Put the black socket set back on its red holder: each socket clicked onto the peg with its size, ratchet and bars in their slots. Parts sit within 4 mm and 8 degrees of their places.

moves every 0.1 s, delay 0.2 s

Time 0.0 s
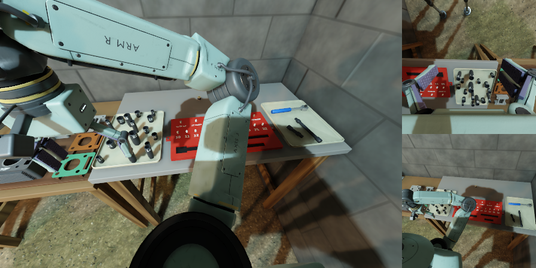C546 R446562293500600500401500484120e518542329

hold
B505497500
B516490500
B529482500
B537476500
B537476500
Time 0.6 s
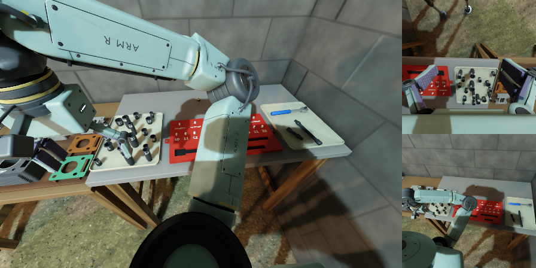C546 R446562293500600500401500484120e518542328

B529481500
B516490500
hold
hold
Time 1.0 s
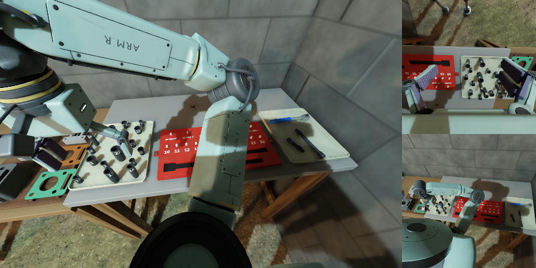C546 R446562293500600500401500484120e518542329

hold
hold
hold
hold
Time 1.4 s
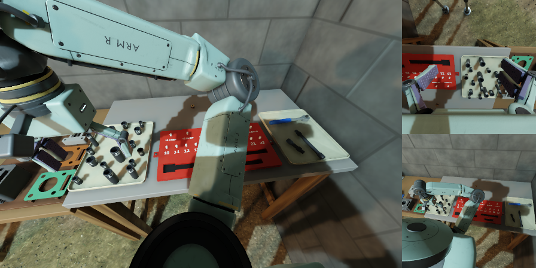C546 R446562293500600500401500484120e518542329

R496502505500503500500e506493495
R492506512500508500500e512486490
R485510523500518500500e509486490
R478514532500529500500e502491495
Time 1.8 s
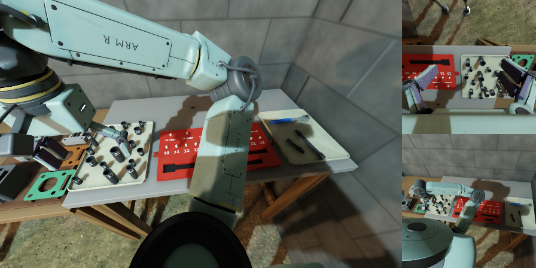C546 R445563295500600500401500489120e521539327

R475516536500537500500e495495499
R474517536501542501500
R475516534501543501500e491492498
R476515535501545501500e487497502
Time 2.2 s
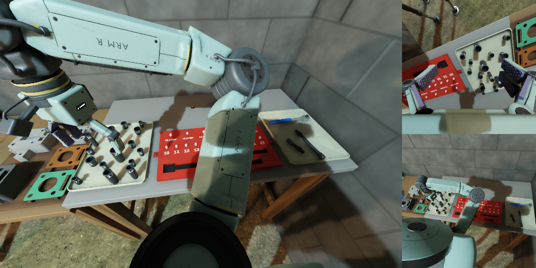C546 R435570309501600500408501539120e519535325

R476515535501544501500e483507508
R474516537501544501500e480507508
R474517536501540501500e477513511
R475516535501535501500e477512510
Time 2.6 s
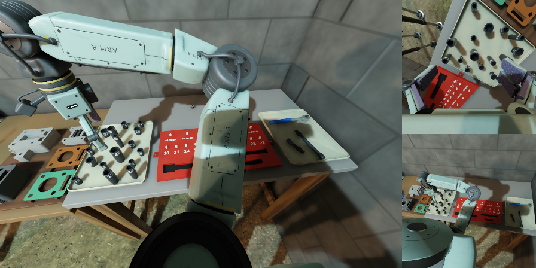C546 R424576325501600499450501587120e512536328

R481513526501523501500
R488507516501512500500
R494503507501505500500
hold
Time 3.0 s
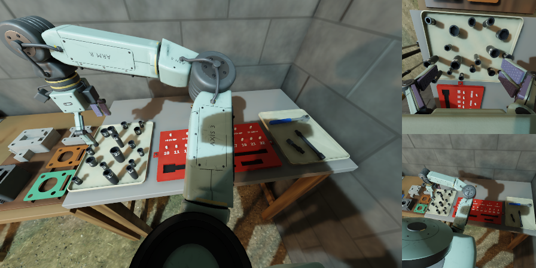C546 R417582336500600500484501599120e505539330

hold
R500500500500500501500
hold
hold
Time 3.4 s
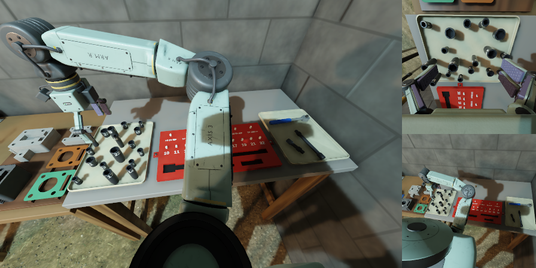C546 R416582337500600500487500599120e504540331

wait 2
R504503495500500500460
R510506489500500500460
R518511482500500500460
R523514477500500500460
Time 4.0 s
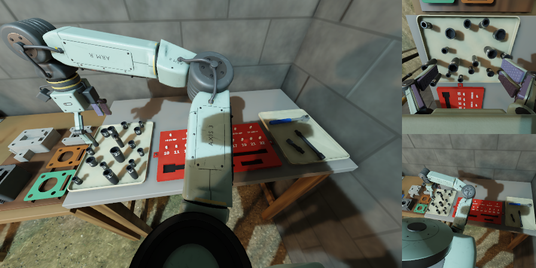C546 R417583335500600500486500599119e507540330

R519512480500500500460
R513508486499500499460
R507505493499500499460
R502501498500500500461
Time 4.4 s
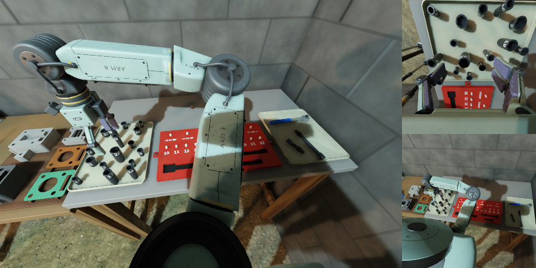C546 R425588327500600501486499599088e515541330

R500500500500500500500
hold
hold
hold
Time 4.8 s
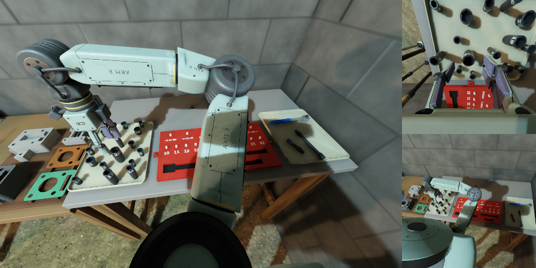C546 R426589326500600500486500599052e515541329

hold
R500506500
R500513500
R500520500
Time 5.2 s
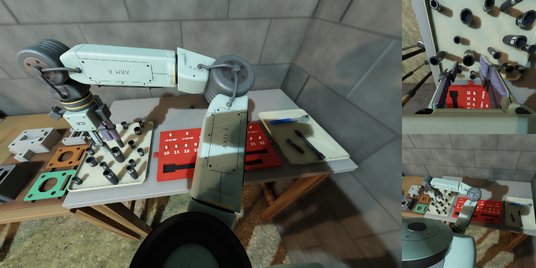C546 R426589326500600500486500599045e515541329

R500524500
R500522500
R500517500
R500508499
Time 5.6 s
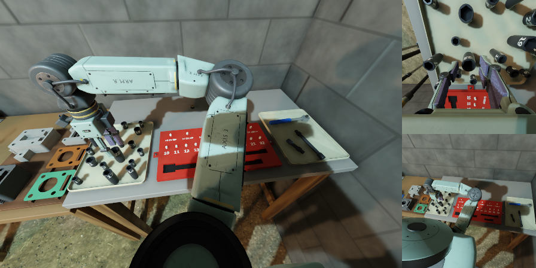C546 R426598326500600500487500599045e516545331

hold
R500500500
hold
hold
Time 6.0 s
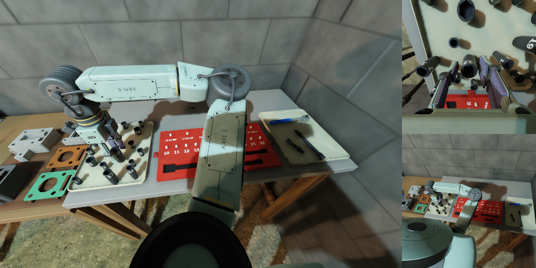C546 R426601326500600500486500599045e516546331

R500500500500500500460
R500500500500500500460
R500500500500500500460
R500500500500500500463
hold
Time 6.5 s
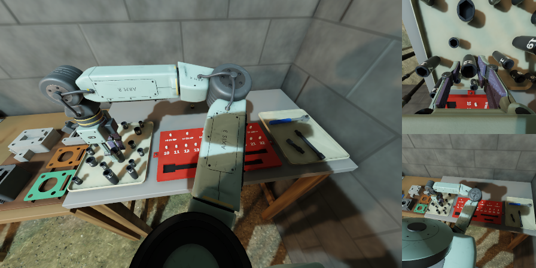C546 R426601326500600500486500599034e516546331

hold
hold
hold
R500496500
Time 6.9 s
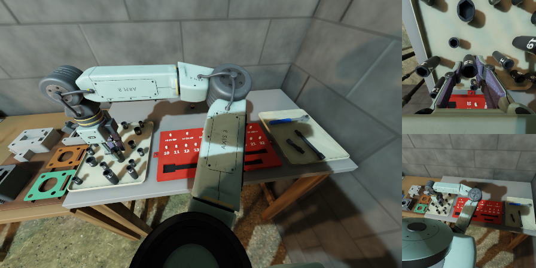C546 R426601326500600500486500599028e516546331

R500489501
R504478502
R512466504
R526466508
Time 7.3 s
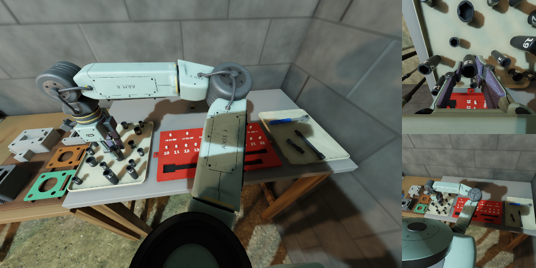C546 R427597326500600500487500599028e517544331

R542478513
R554490517
R559497518
R559499518
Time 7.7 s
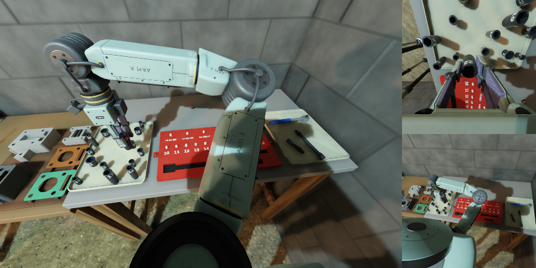C546 R443586331500600500486499599028e532543325

R559500519
R561501519e545505468
R560501518e541501465
R561500519e537502465
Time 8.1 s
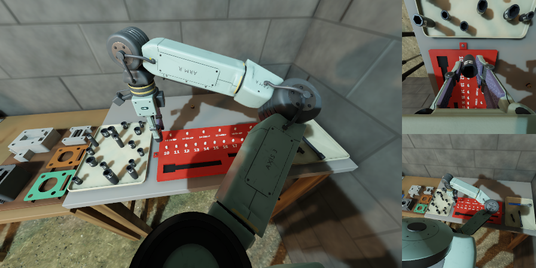C546 R468586339499600500486500599028e552548314

R558500519e531498464
R559500519e527500466
R560499519e523499467
R559500519e518495468
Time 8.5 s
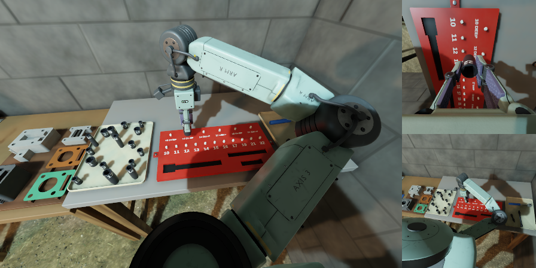C546 R494586348500600500486500599028e567549299

R559500519e515499473
R559499518e513506480
R559500518500500500500e510501482
R559501519e506493482
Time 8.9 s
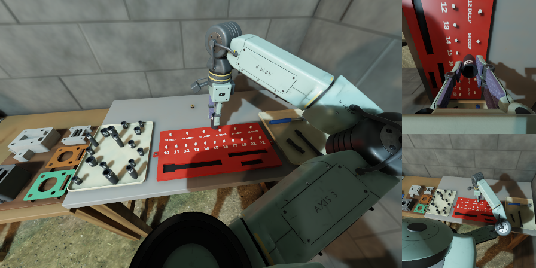C546 R517586355500600500486500599028e573548289

R560500519e504496488
R556501518e503502494
R550504517
R536509512
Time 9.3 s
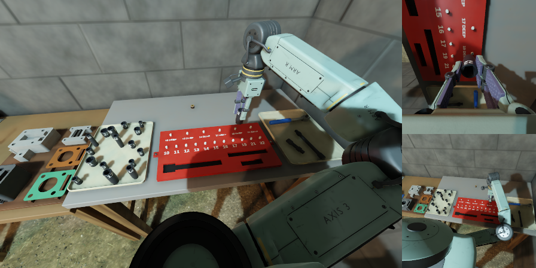C546 R542586362499600500486500599028e576548282

R517513506
R504512502
R500506501
hold
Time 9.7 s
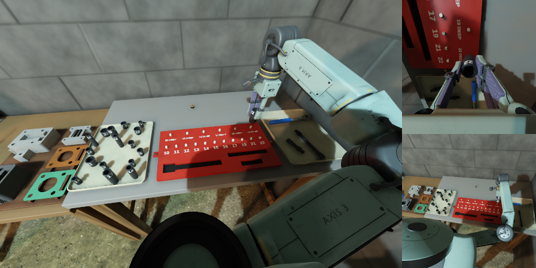C546 R555591367500600500486500599028e577552282

hold
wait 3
R500503499
R500507498
R501509498
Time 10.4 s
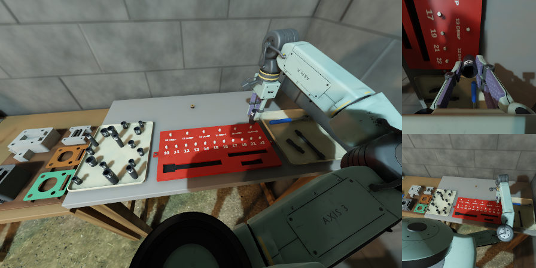C546 R555591367500600500486500599028e578552282

R501509499
R500509500
R500509500
R500510500
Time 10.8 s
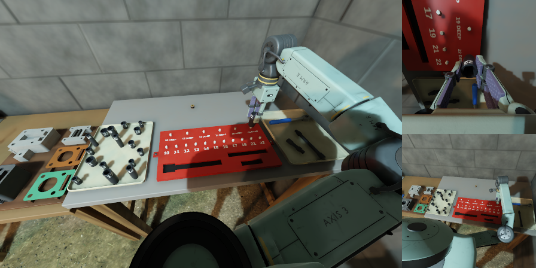C546 R555595366500600500486500599028e579554281

R499510500
R499508500
hold
hold
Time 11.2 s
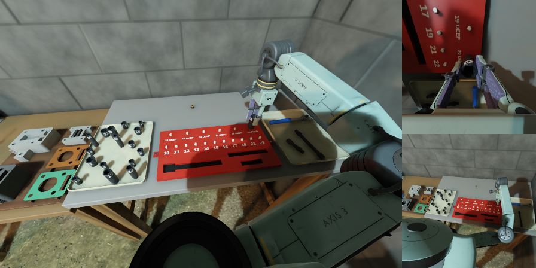C546 R555598366500600500486500599028e579555281

R499501500
R499498500
hold
hold
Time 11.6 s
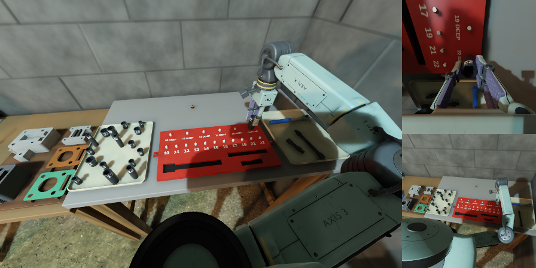C546 R555598366500600500486500599028e579555280

R499498500500500500515
R499498500500500500513
hold
hold
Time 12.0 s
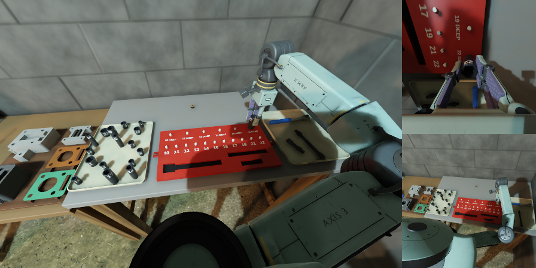C546 R555598366500600500486500599034e579555281

hold
hold
R500496500
R500489500
R499476499
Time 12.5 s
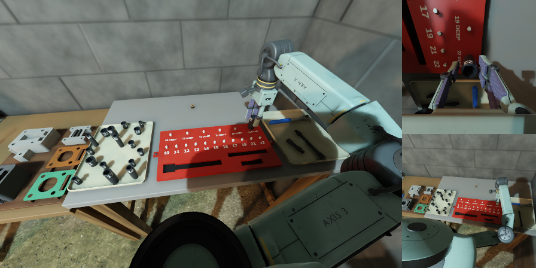C546 R555598366500600500486500599041e579555281

R497462498
R483463492
R462480481
R448495473
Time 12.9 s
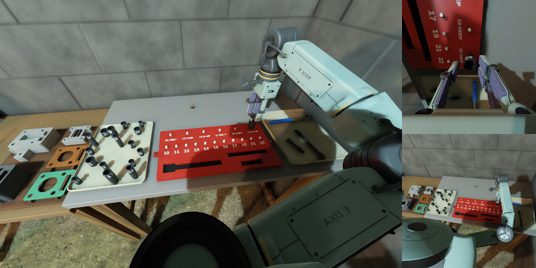C546 R554588366500600500487500599042e577550281

R443501470
R444503470
R443503471499500501500
R442503471
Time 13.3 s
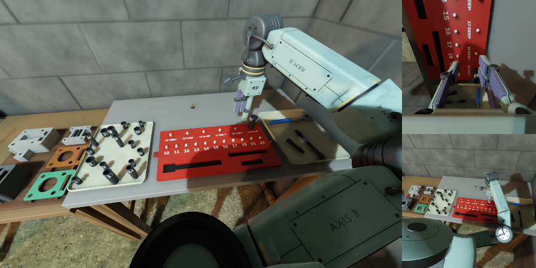C546 R532583354501600501486499599042e576545279

R442503470
R441503469
R443503470e488496522
R443503471e485498528
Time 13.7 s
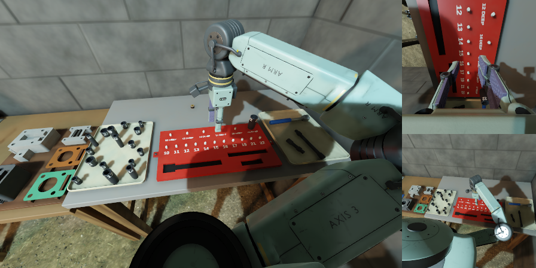C546 R507584341501600500486500599042e572540283

R443504471e480498533
R442503470e475499538
R441503469e469505545
R443503471e463504545
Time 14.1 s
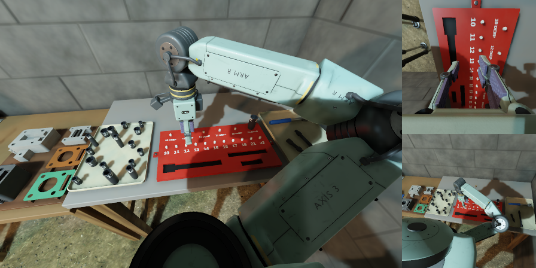C546 R483585329501600500486500599041e563539297

R442503470e455502545
R444503471e451503543
R449504473e450503537
R462507481e462500523
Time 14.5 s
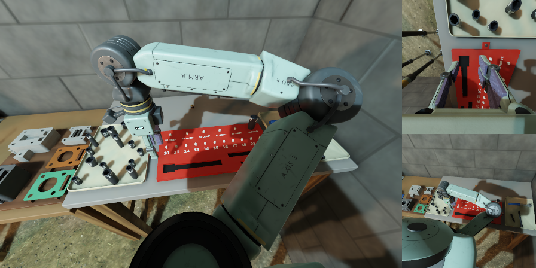C546 R459586316501600500486500599041e544539316

R480511490e480505513
R493511496e492512510
R498506499
hold
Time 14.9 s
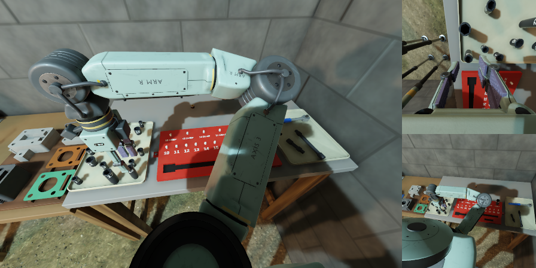C546 R446589309501600500486500599041e534539322

hold
hold
hold
R500505501
R500511501
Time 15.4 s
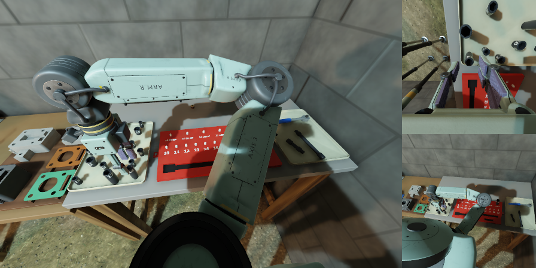C546 R445591309500600500486500599042e533542324

R500519500
R499522500
R500519500
R500514500
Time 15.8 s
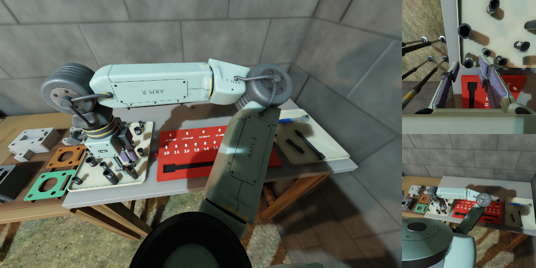C546 R445595309500600500486500599041e534544324

R500507500
R500502500
hold
hold
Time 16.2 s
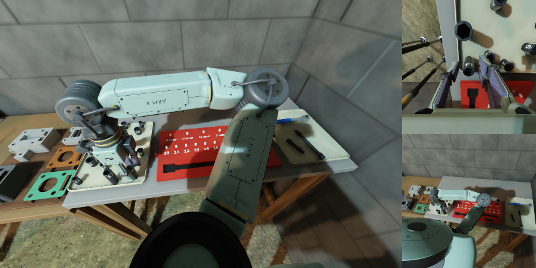C546 R445601309500600500486500599042e534546325

hold
R500500500500500500460
hold
hold
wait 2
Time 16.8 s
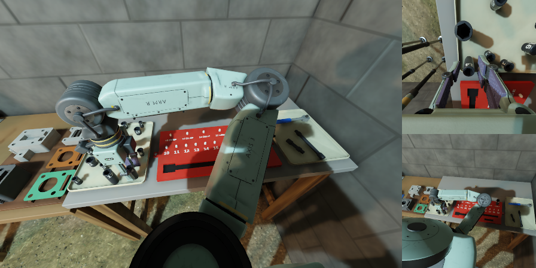C546 R445602309500600500486500599030e534546325

hold
hold
hold
hold
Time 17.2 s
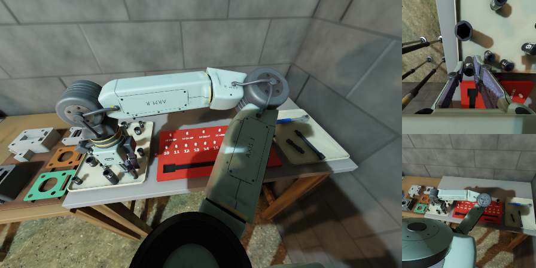C546 R445602309500600500486500599019e534546325

hold
R500496500
R500488501
R507481507
